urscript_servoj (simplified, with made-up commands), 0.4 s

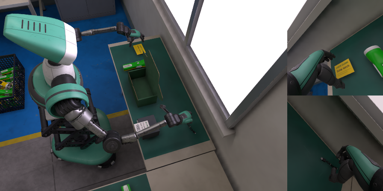R joints 38 37 -13 77 47 -56 -14, 651 -362 98, 18 -1 -98, 96 23 17, 21, tips 16 21 106, 17 72 107, 6 44 74, -10 40 66, -22 40 59. L joints 31 48 -20 99 31 -67 28, 585 343 112, 8 6 -99, -99 -11 -9, 92, tips 15 7 124, 21 -101 126, 4 -101 125, -12 -101 122, -28 -100 105. Torso joints 244. Base. Camera 180 -801 1323, 21 48 -85, 94 -34 4
right: servoj([0.6685, 0.6495, -0.2320, 1.3352, 0.8182, -0.9721, -0.2396])
right: rq_move(198)
right: set_thumb([0.016, 0.021, 0.106])
right: set_index([0.017, 0.072, 0.107])
right: set_middle([0.006, 0.044, 0.074])
right: set_ring([-0.010, 0.040, 0.066])
right: set_little([-0.022, 0.040, 0.059])
left: servoj([0.5420, 0.8325, -0.3577, 1.7328, 0.5401, -1.1772, 0.4961])
left: rq_move(10)
left: set_thumb([0.015, 0.007, 0.124])
left: set_index([0.021, -0.101, 0.126])
left: set_middle([0.004, -0.101, 0.125])
left: set_ring([-0.012, -0.101, 0.122])
left: set_little([-0.028, -0.100, 0.105])
set_torso([0.244])
set_base([0.000, 0.000, 0.0000])

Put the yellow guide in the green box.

right: servoj([0.7836, 0.5631, -0.3942, 1.1288, 0.5742, -0.8395, -0.3302])
right: set_thumb([0.017, 0.022, 0.106])
right: set_middle([0.006, 0.043, 0.075])
right: set_ring([-0.010, 0.039, 0.066])
right: set_little([-0.021, 0.040, 0.059])
left: servoj([0.6753, 0.7353, -0.5577, 1.5522, 0.2896, -1.2061, 0.3950])
left: set_index([0.021, -0.101, 0.125])
left: set_middle([0.004, -0.100, 0.125])
set_base([0.000, 0.000, 0.0001])
